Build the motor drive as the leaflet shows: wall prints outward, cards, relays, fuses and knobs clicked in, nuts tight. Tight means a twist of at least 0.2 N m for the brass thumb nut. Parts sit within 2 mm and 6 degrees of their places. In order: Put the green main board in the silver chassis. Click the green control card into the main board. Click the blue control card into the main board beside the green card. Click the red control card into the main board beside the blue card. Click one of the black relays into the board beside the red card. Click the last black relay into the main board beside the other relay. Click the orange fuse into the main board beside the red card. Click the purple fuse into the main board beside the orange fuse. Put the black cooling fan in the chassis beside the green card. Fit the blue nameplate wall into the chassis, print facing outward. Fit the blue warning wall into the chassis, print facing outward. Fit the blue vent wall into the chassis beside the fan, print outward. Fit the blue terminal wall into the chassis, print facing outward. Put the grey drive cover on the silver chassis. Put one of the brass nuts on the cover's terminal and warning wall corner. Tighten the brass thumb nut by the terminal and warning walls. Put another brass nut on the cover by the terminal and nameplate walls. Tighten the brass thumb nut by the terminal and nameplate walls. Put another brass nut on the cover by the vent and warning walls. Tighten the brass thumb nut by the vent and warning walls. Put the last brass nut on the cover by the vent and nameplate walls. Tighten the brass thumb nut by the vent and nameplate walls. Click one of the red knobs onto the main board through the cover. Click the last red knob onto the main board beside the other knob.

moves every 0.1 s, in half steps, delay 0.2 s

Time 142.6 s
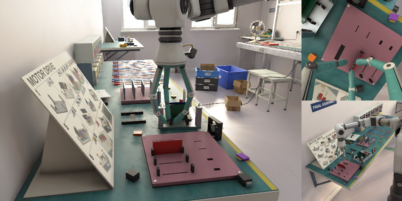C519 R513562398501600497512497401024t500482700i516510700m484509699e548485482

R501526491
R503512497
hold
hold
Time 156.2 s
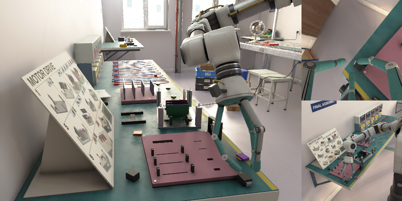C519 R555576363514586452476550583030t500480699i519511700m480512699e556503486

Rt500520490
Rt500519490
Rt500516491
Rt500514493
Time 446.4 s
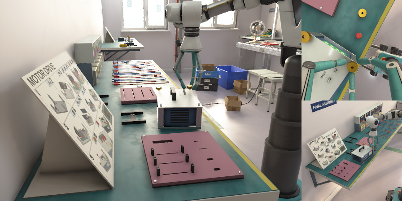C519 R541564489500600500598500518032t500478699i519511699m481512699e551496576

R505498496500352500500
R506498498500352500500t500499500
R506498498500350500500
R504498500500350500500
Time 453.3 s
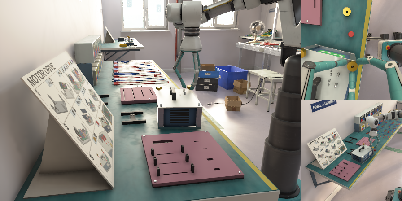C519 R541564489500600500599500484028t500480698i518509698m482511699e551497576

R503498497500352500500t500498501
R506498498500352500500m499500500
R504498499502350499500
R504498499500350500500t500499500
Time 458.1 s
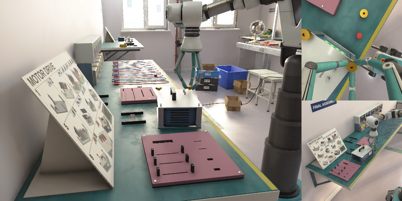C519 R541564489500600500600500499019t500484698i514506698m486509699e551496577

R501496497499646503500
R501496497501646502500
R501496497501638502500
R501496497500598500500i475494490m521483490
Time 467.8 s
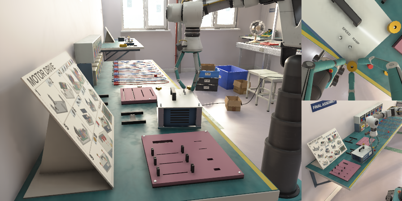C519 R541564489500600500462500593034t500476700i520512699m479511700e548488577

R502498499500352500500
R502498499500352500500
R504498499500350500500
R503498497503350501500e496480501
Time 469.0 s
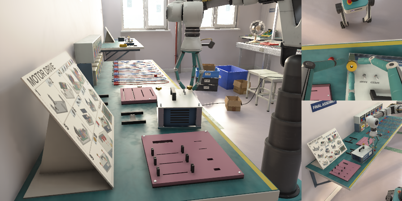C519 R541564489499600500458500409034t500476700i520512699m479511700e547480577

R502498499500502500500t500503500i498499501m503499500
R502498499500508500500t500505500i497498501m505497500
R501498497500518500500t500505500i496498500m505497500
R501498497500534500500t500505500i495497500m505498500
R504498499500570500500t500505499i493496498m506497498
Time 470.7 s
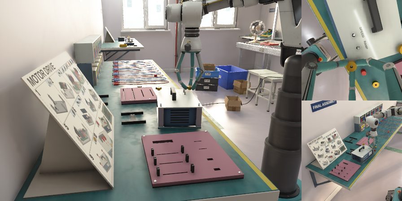C519 R541564489500600500442500582019t500483698i514508699m487509699e548487577

R503496497500640500500t500511497i484493494m513487494
R503496497500618500500
R503496497500592500500t500512496i483492493m514487493e503508503
R503496497501572502500t500514495i481490492m517485491
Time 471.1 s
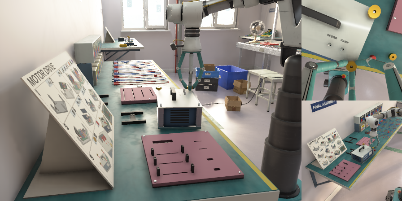C519 R541564489500600500525500597019t500483698i514508699m487509699e549490577

R503496497501564502500t500512496i483492494m515487493
R503496497500562500500t500514496i481490493m517485492
R503496497500562500500t500516495i479489491m519484491
R501496497500562500500t500511497i485492494m513487494
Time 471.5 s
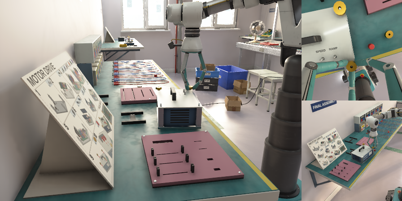C519 R541564489500600501568500573019t500484698i514508699m487508699e550492577

R503496497500562500500t500513496i482491493m515486493
R503496497500562500500t500515495i480489492m518484491
R501496497501562502500t500517494i477488490m520483490
R501496497501562502500
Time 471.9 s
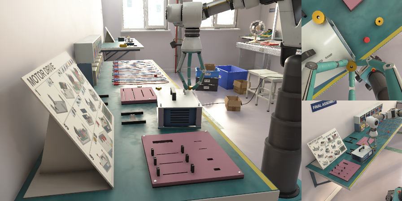C519 R541564489500600500590500543019t500483699i514508699m487508699e550493577

R501496497501562502500
R501496497498562501500
R501496497498562501500
R501496497500562500500
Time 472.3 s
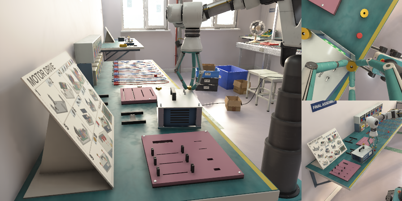C519 R541564489500600501600500507019t500484698i513509699m487508699e550495576

R501496497500562500500e501500504
R501496497500564500500
R501496497500564500500
R501496497500562500500
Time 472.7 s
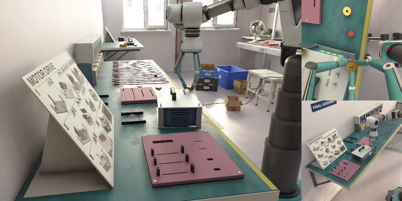C519 R541564489500600500595500470019t500484698i513508699m487508699e551497576

R501496497500562500500
R501496497501562502500
R501496497501562502500
R502496499500562500500
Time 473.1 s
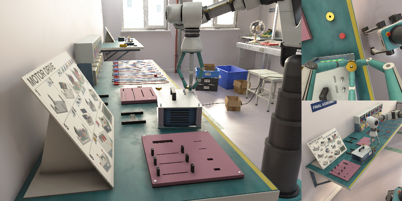C519 R541564489500600500578500437019t500484698i513508699m487508699e551498576

R502496499500562500500m519482490
R502496499500562500500
R502496499500560500500t500515495i480490492m516483491
R502496499500548500500t500517494i478489490m519481490
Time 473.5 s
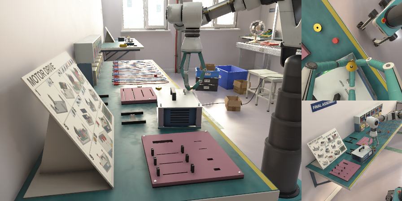C519 R541564489500600500549500413019t500484698i514508699m487508699e552500576

R502496499500536500500
R502496499500526500500i477490490m518481490
R504498499500492500500
hold
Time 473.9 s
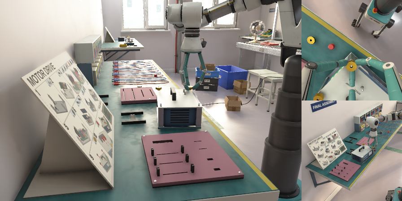C519 R541564489500600500521500402019t500483698i514507698m488508699e553502576

hold
hold
hold
R502496499501498502500t500510497i486494495m511488495
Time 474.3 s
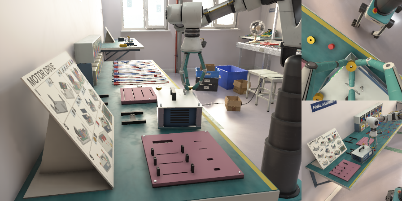C519 R541565489500600500524500403019t500483698i513507698m487508699e553502576

R501494502501488502500t500502499i498499499m502498499
R501494502501446502500t500499500i501500500m499500500
R500494500502402499500t500498500i501501500m499501500
R502496499502368499500t500498500i501500500m499500500
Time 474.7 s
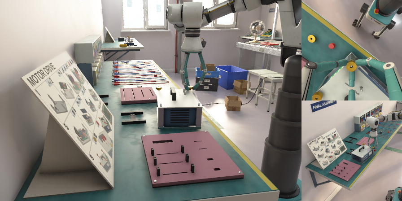C519 R541564489500600500529500404021t500482698i515508699m486508699e553502576

R504496499502356499500t500497500i501500500m499501500
R504498499500352500500i502501500m498502500
R504498499500352500500t500499500m498502499
R504498499500352500500i502501500
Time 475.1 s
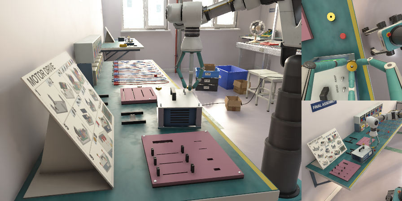C519 R541564489500600501587500451026t500479699i516510699m484509699e551498576

R504498499500352500500t500499500i502501500m497501500
R504498499500352500500t500498501
R502498499500352500500i502501501m498501501e494472507
R502498499500352500500
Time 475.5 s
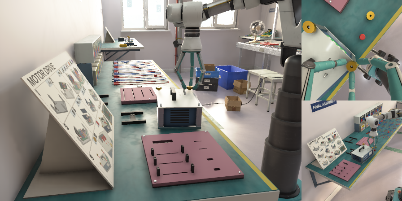C519 R541564489500600500593500536031t500478699i519511699m481511699e550494577

R502496499500360500500
R502496499501400502500
hold
R504498499500482500500
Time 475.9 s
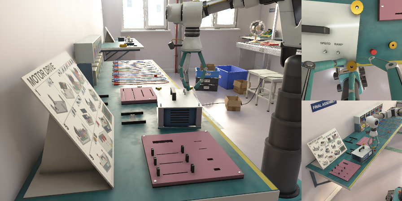C519 R541564489500600500534500594034t500477700i521512700m480512699e549490577

hold
hold
hold
R501498497t500503500i497498500m502499500
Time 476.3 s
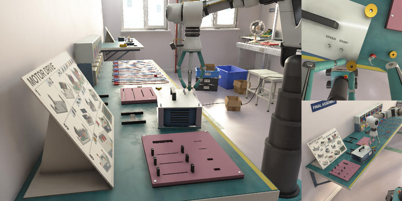C519 R541564489500600500520500598034t500477700i521512700m480512699e549489577

Rt500505500i495497500m504498500
Rt500505500i495497500
R502498499t500505500i496498500m504498500
Rt500503499i496498499m503498499
Rt500508497i489494496m510494497
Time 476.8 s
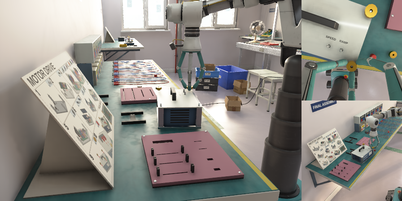C519 R541564489500600500520500598025t500481700i516509700m483510699e549489577

Rt500513495i484491493m516491494
Ri484491494
Rt500513496i484491494m516491494
Rt500513496i484491494m517491494
Rm518490493
Rt500515495i481489492m520489492
Rt500517494i480488491m521488491
Rt500518494i478488491m523487490
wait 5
R504496499500508500500
R504496500500516500500
R504496500500522500500
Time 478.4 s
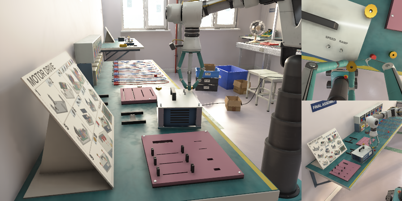C519 R541564489500600500521500598019t500484698i513507699m486508699e549489577

R504496499501524502500
R504496499501524502500
R504496499500524500500i476491491m521486491
R502496499500524500500
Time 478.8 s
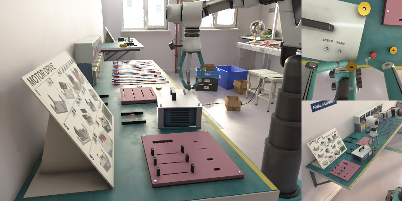C519 R541564489500600500533500594019t500484698i514505699m487509699e549490577

R502496499500524500500t500517494i475493490m519484491
R502496499500524500500
R502496499500524500500t500516494i475495490m517483491
R503496501500526500500
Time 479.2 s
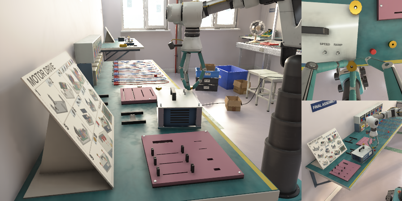C519 R541564489500600500546500589019t500484698i515505699m488510699e549491577

R504496500501526502500i473496491m517481491
R504496499501524502500
R504496499500524500500i473497490m517480490
R504496499500520500500
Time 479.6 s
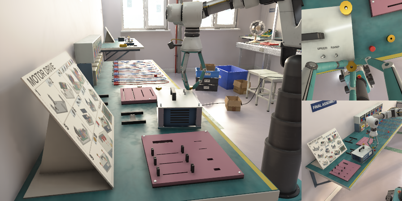C519 R541564489500600500558500581018t500484698i515504699m488510699e550491577

R504496499500514500500i472498490m516479490
R504496499500510500500
R504496499500510500500i472499490m516478490
R504496499500510500500
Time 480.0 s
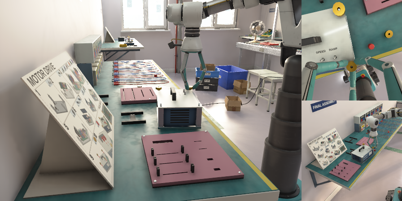C519 R541564489500600500566500575018t500484698i515504699m488510698e550492577

R504496499500510500500i471500490m516477490
R504496499500508500500
R504496499500508500500
R504496499500508500500i471501490m516476490
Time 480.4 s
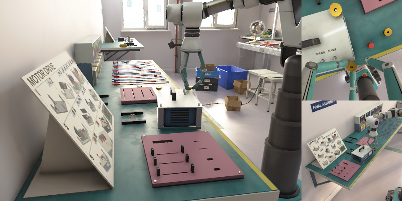C519 R541564489500600500570500571018t500484698i515505699m487510699e550492577

R504496499500510500500
R504496499500510500500
R504496499500510500500i470502490m516475489
R504496499500510500500
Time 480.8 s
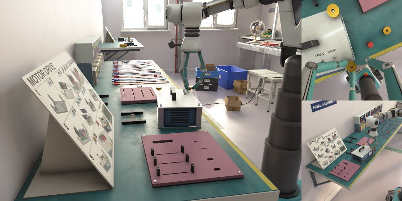C519 R541564489500600500573500568018t500484698i514505699m487509699e550492577

R504496499501510502500
R504496499501510502500
R506496498500510500500
R504496499500510500500t501516495i471502490m516474489
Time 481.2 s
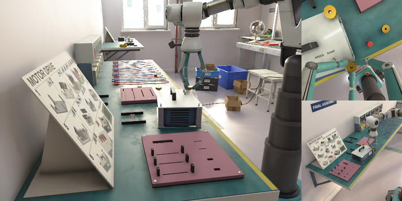C519 R541564489500600500577500564018t500484698i514505699m486509699e550492577

R504496499500510500500
R504496499500510500500
R504498499500498500500
hold
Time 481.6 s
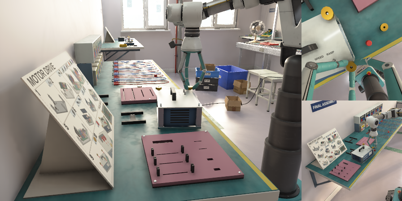C519 R541564489500600500580500561019t500484698i514505699m486509699e550492577

hold
hold
hold
R504496499500490500500t500508498i487498496m509489496
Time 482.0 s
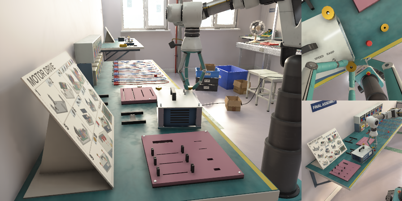C519 R541564489500600500578500562019t500484698i514506699m486509699e550493577

R504496499500478500500t500499500i500500501m501500500
R504496499500470500500i501501500m499500500
R502498499500468500500t500499500i501502500m498500500
R502498499500472500500t500499500i501502500m498500500
R502496499500478500500t500498500i502502500m498501500
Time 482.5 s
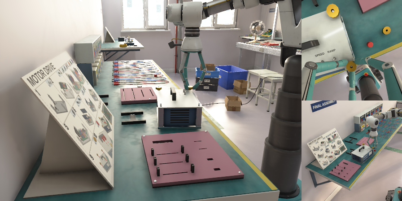C519 R541564489500600500571500570022t500482699i515505700m485510699e550492577

R502496499500486500500t500493500i506504500m495503500
Rt500493500i506505500
Rt500496500i504504500m496502500
hold
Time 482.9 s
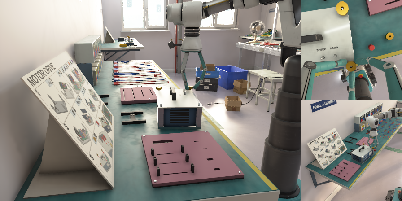C519 R541564489500600500561500580028t500479699i518508699m482511699e550492577

Ri500501500
R503496497
R503482497
R502466499
R498462505500502500500
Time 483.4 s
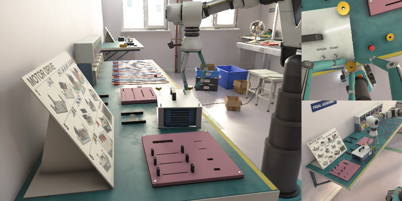C519 R541564489500600500560500580037t500475699i522512699m478513699e550491577

R494468513500504500500
R489482521500506500500
R483492528501506502500
R472500545500510500500
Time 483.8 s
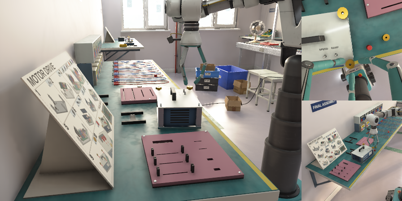C519 R540558491500600500561500579037t500475699i522512699m478513699e549489578

R459506562500514500500
R443510587500520500500
R431512607500524500500
R422514623500526500500
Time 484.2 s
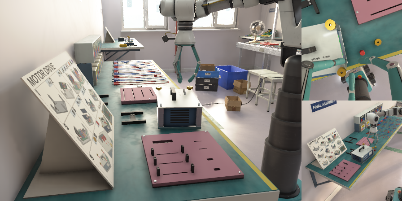C519 R534559499500600500566500575037t500475699i522512699m478513699e552488585

R417514628503528501500
R414514632501530502500
R412514632501530502500
R412516632501530502500
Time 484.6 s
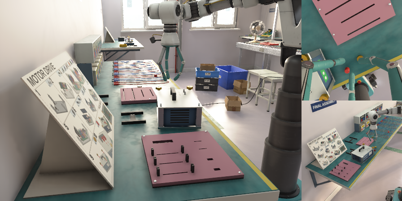C519 R520562520500600500577500564037t500475699i522512699m478513699e560486598

R414514632501528502500e528486535
R420514623501526502500e520486525
R425512615501526502500
R437510596501522502500
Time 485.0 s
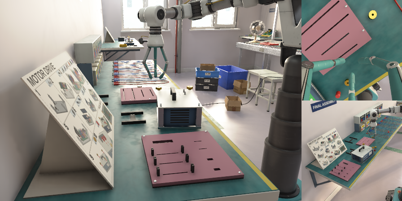C519 R505565543500600500587500549037t500475699i522512699m478513699e566484606

R447510581501518502500
R455512570501516502500
R460516564503514501500
R462526559503514501500
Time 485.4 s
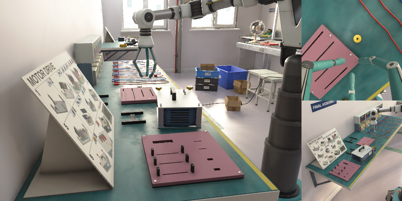C519 R493567560500600500593500537037t500475699i522512699m478513699e568483609

R466536551501512502500
R477542536
R489540521501504502500
R498526507
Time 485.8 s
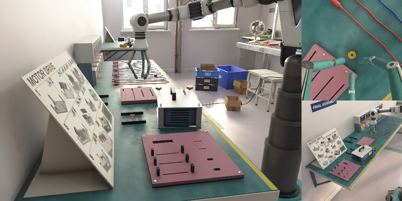C519 R486573571500600500595500530037t500475699i522512699m478513699e567484607

hold
hold
hold
hold
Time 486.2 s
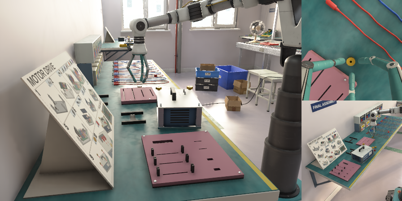C519 R485577572500600500596500529037t500475699i522512699m478513699e567486606

hold
hold
R503496497
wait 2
R501512497
R499528496499500498500
R501540497
R499538498
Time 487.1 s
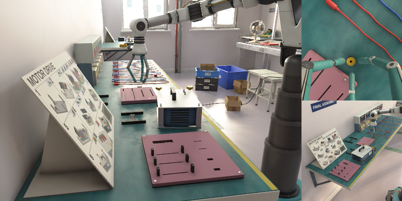C519 R485578572499600500596501529037t500475699i522512699m478513699e567486606

R501524497
hold
R504500499
hold
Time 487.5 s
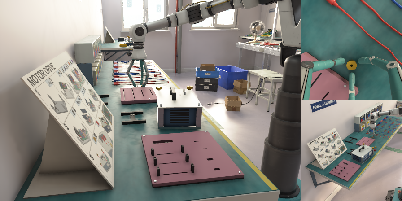C519 R485584572501600500596499529037t500475699i522512699m478513699e566489604

hold
Rt500501500i498499500m502499500
Rt500507500i496498500m504498500
Rt500509500
Rt500503500i496498500m504498500
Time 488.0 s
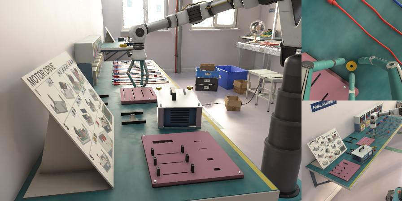C519 R485585572500600500596500529036t500475699i521512699m479512699e566489604

Rt500503500i496498500m504498500
Ri496498500m503498500
Ri497498499m502498499
Rt500507498i490494497m509494497
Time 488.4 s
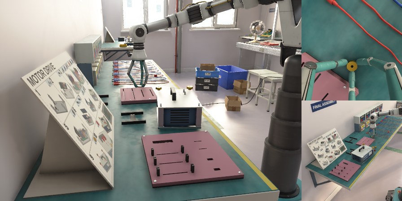C519 R485585572500600500596500529024t500482699i516509699m484510699e566489604

Rt500514495i482490493m518490493
Rt500517494i479488491m521489492
hold
Rt500514495i480487491
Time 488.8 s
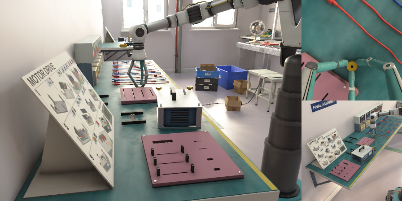C519 R485585572500600500596500529019t500484698i514509699m486508699e566489604

hold
hold
R504480499
R502462495501498502500
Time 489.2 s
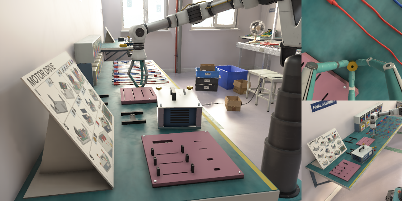C519 R485585572500600500596500529019t500485698i514509699m486508699e566489604

R505448483501488502500
R507448468500476500500
R510456452500464500500
R510466441500456500500i479487491m520491492
